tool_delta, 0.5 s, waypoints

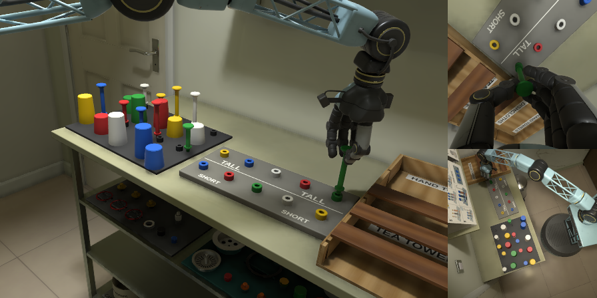R 315 385 796, 0 99 11, -10 -11 99, 10, tips 0 -16 175, 30 11 177, 0 17 179, -30 11 177. Camera 540, 3 44 90, 100 -6 0

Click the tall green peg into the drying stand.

R500502506499500500490t500502500i500502500m500494498r500502500
